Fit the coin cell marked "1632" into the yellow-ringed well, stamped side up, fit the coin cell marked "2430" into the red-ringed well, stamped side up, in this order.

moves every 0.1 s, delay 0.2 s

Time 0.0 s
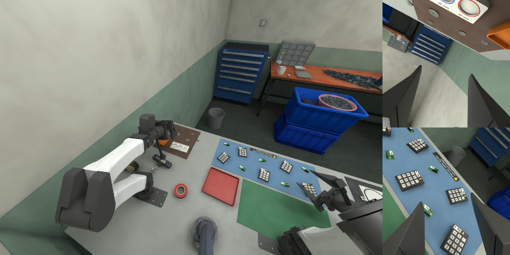C544 R617634311479550584572450548075 L469636376539547579408523532075

hold
L504502502499503503500
L509504504497507509500
L520508508495516516500
L532508512494526523460
L543508514495536528460
L550512513496544530476
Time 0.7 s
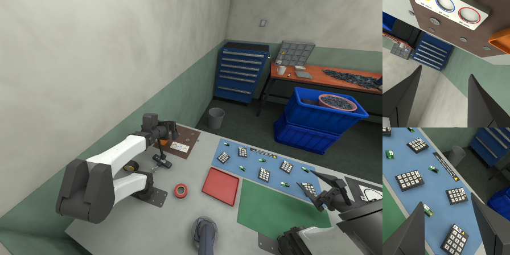C544 R617634311479550584572450548075 L475638377544554572411517542054

L553518510495551531500
L554523507495556530500
L554527504494559528500
L553529501494562525500
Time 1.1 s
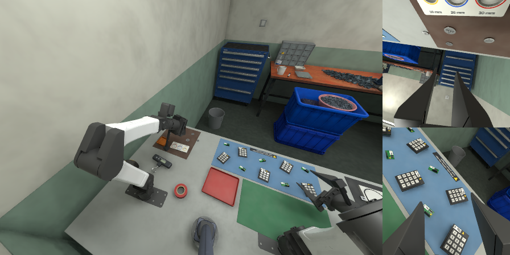C544 R617634311479550584572450548075 L491641383553569549433498574030

L547531497494561521500
L540532494493557517500
L528530491493549513500
L518527489493540510500
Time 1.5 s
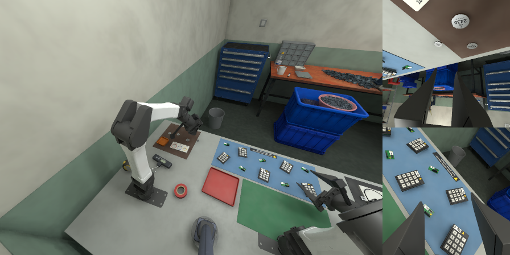C544 R617634311479550584572450548075 L507648388554582518481491598030

L510521488494531507500
L505515489495522504500
L503510490496515502500
L503506492497510501500
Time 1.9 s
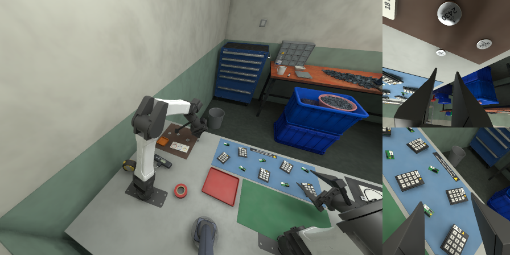C544 R617634311479550584572450548075 L511655387549587499512495599030

hold
hold
L506504498
L507510497497506499500
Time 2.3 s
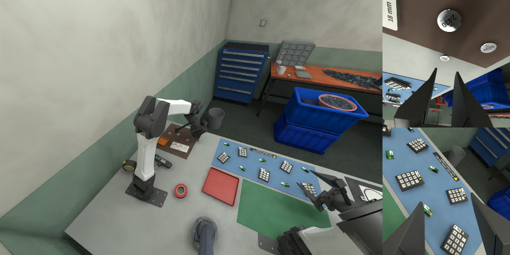C544 R617634311479550584572450548075 L510656386548588495518496598030

L507518495496509498500
L507521494495509499500
L505521494495508499500
L504516495
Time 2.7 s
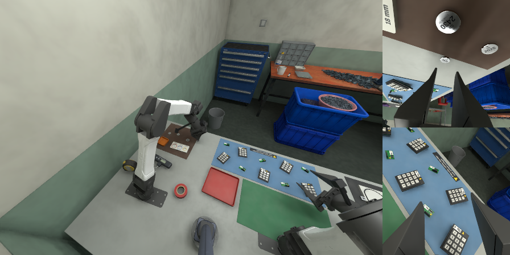C544 R617634311479550584572450548075 L511658385548587492522497598030

hold
L504507497
hold
hold
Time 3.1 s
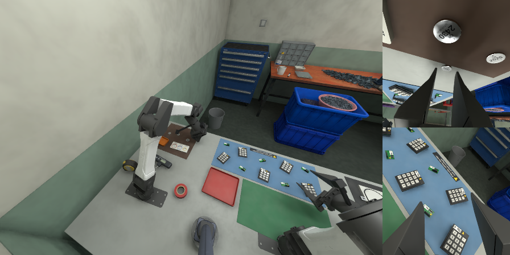C544 R617634311479550584572450548075 L511661385548587489525499597030

L502508498498502500497
L502509498498502500493
L501510498498502501500
L501512497497502501497
L501513497
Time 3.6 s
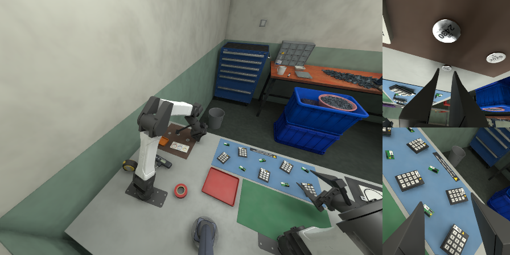C544 R617634311479550584572450548075 L511661385548587489525499597023

L501513497497502501500
hold
L501511497497502501497
hold
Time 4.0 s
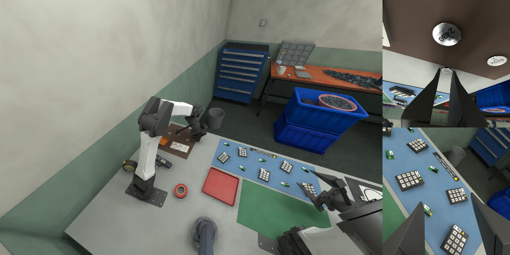C544 R617634311479550584572450548075 L511662384547587488525499597020

hold
hold
L501511498497502501496
hold
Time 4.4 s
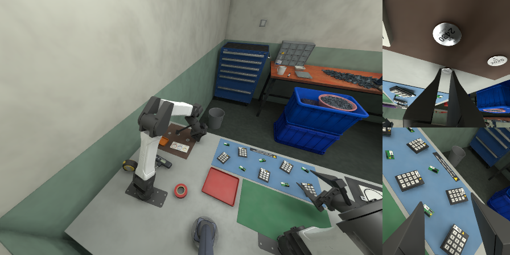C544 R617634311479550584572450548075 L511662384547587488525500597017

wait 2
L503496501501501499500
L504484503504501497500
L502481501504498499500
L498480498503494500500
L495475497504489501500
L491471495505484501500
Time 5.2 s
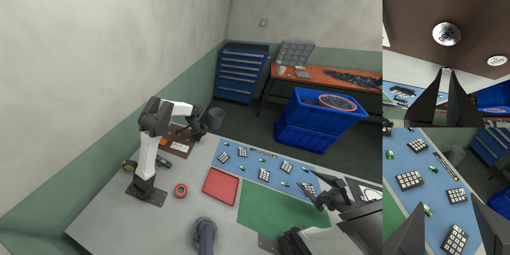C544 R617634311479550584572450548075 L511661384547587489525499597015

L482472492505479501500
L475475491505476500500
L472480489504473500500
L470484488504472500500
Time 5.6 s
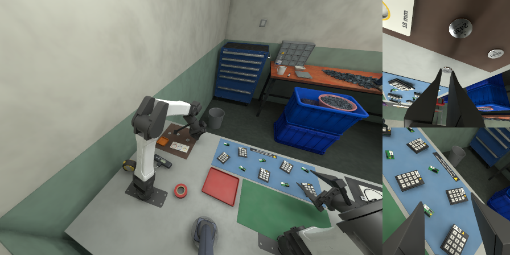C544 R617634311479550584572450548075 L507655382547588497511497599015

L470487488504472499500
L470490487505472498500
L470493487505472497500
L472496487505472496500
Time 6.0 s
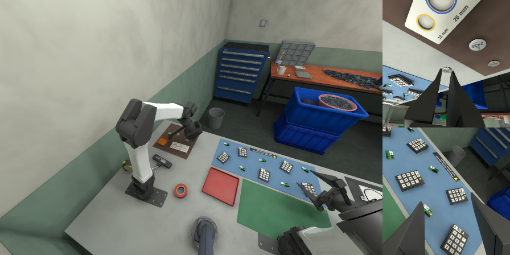C544 R617634311479550584572450548075 L499652375546588508489497599015

L475500490505473496500
L479503493505475496500
L485505498505479496500
L490506501505483496500
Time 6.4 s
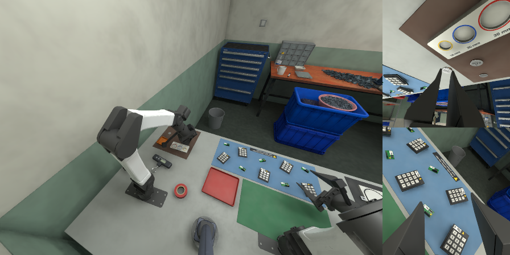C544 R617634311479550584572450548075 L491652369545587519468496595015

L494504505505487497500
L497501507504490497500
L498498508
hold
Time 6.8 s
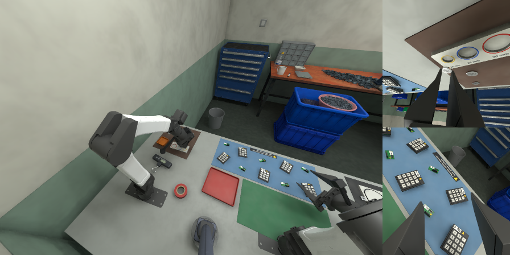C544 R617634311479550584572450548075 L489655367544586525457496590015

hold
hold
L496505501500497501500
L496512498496497502500
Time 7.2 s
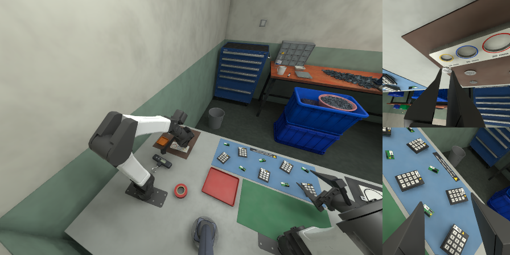C544 R617634311479550584572450548075 L490655369545585527455495589015

L496516497495498503500
L496518497494498503500
L496516497495498503500
hold
L497507500
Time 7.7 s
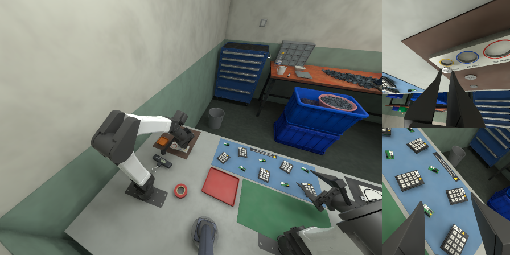C544 R617634311479550584572450548075 L489658368543587524455498589015

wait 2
L496506500498495501500
L496505500498493502500
L495507500497492502500
L495508500
L495510499497495503500
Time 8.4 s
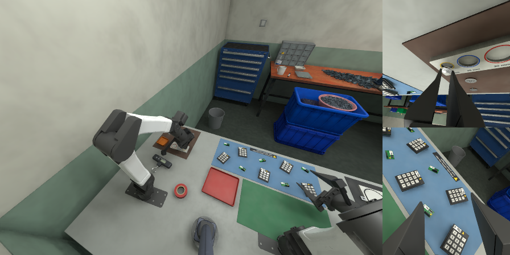C544 R617634311479550584572450548075 L489658368542587524453499588015

L495511499
L495511499497497503500
hold
hold
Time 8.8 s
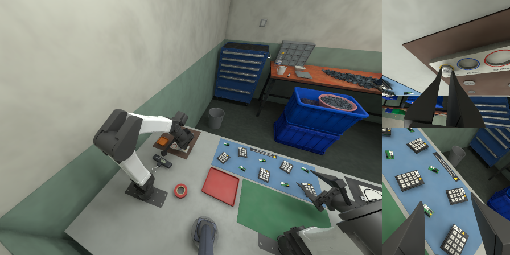C544 R617634311479550584572450548075 L489659367541588523451500587015

L497505500499498501503
L498503501
L498503501500499501500
hold
hold
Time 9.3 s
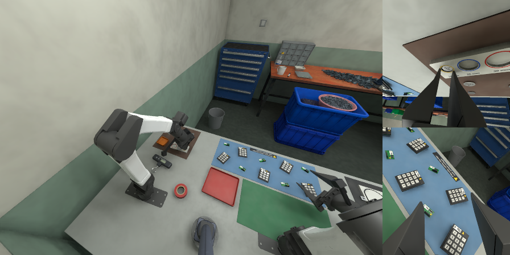C544 R617634311479550584572450548075 L489659367541588523451500587018

hold
L497503501
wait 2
L498488506502498501500
L500475512504498501500
L502469527504498502500
L505468544504498503520
L508480558505498503500
L507501560503498504500
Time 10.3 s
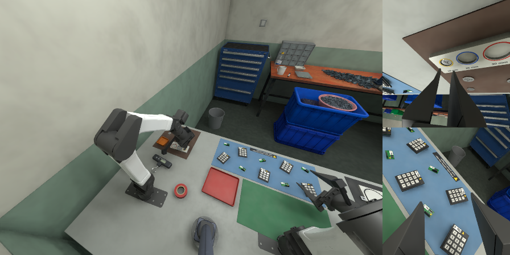C544 R617634311479550584572450548075 L490653372541587526450498587029

L503519546501499505500
L500525533501499504500
L498522521502500503500
L497516514502500502500
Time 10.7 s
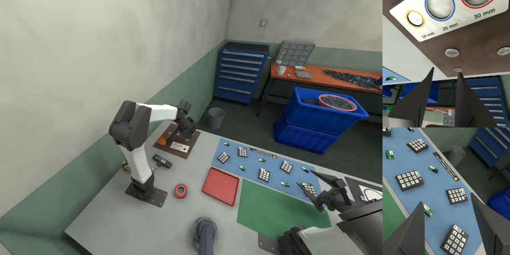C544 R617634311479550584572450548075 L493654385539588527449496586038

L497510512
L497508509
hold
hold
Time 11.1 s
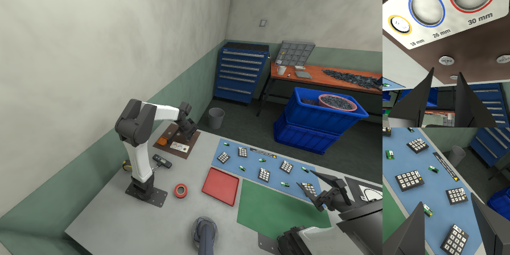C544 R617634311479550584572450548075 L493657387538588527449496586038

L499512501499504501500
L501516497497507501500
L501519495496508501500
L501518494496507501500
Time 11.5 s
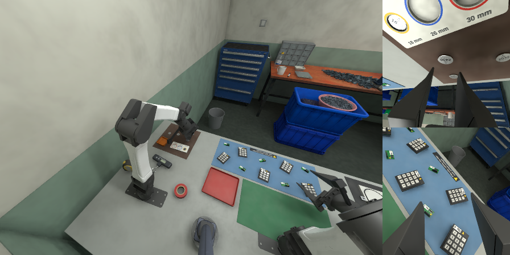C544 R617634311479550584572450548075 L493657388539588528449495586038

L501515495496505500500
hold
hold
hold
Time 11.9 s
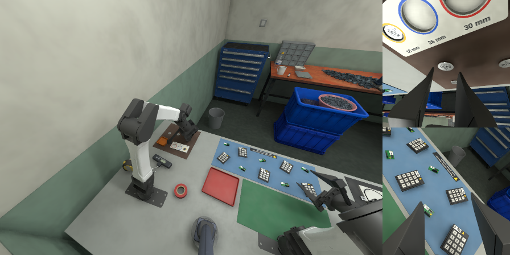C544 R617634311479550584572450548075 L493660387539589524454496589038

hold
L498510497497498501496
L496511498496494502493
L495513497496493503500
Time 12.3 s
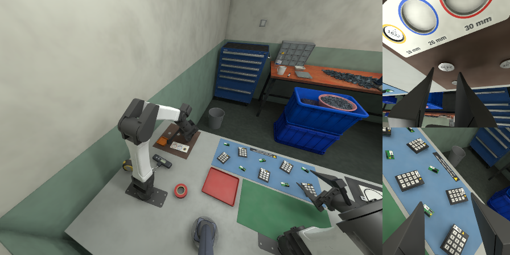C544 R617634311479550584572450548075 L493660387539589524454496589034

L494515497495493503497
L494515498
L494514498
hold
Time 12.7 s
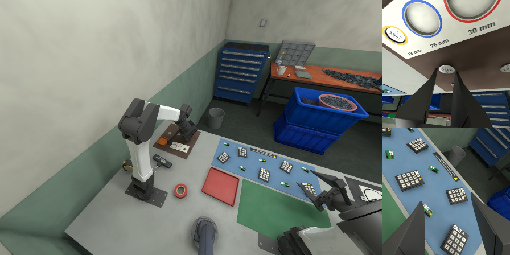C544 R617634311479550584572450548075 L493661386538590523451498587028

L495513498497497503500
L495513498497497503497
hold
hold
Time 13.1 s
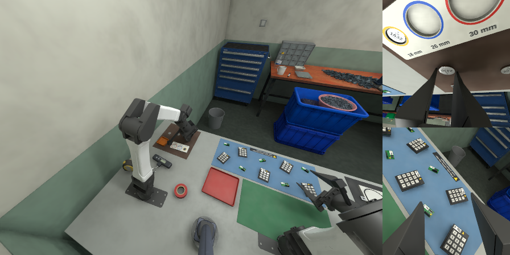C544 R617634311479550584572450548075 L493661386538590523450498587026

hold
L495512498497498503496
hold
hold
hold
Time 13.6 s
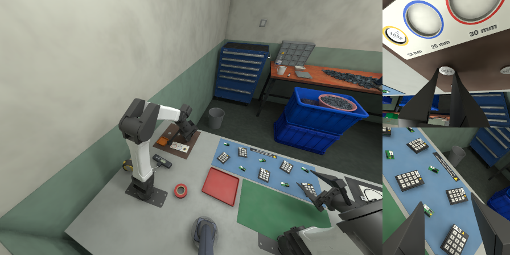C544 R617634311479550584572450548075 L493661386538590524450498587024

L493493500500496501500
L488475499502494500500
L473466488503490500500
L456461475503488500500
L446467468504488499500
L443485462502490499500
L453505467500493500500
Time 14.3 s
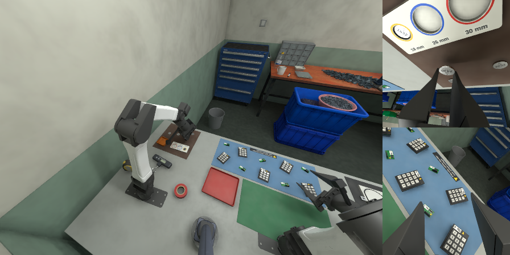C544 R617634311479550584572450548075 L490655386538588528446497584024

L468515474499496500500
L483515484500498499500
L494508493502498497500
L500501501
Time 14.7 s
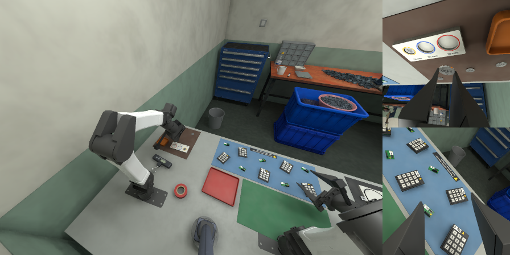C544 R617634311479550584572450548075 L474653375534588533437496578024

hold
hold
hold
L501505502500501499500
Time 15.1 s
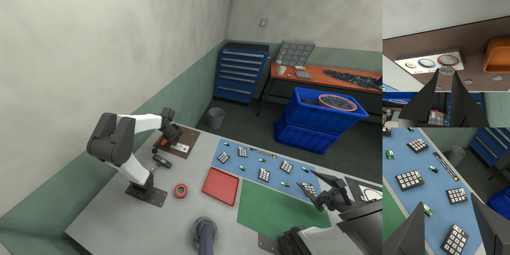C544 R617634311479550584572450548075 L473656374534588533436496577024

L499512501498503501500
L499516500497503502500
L499518499496503502500
L499515500
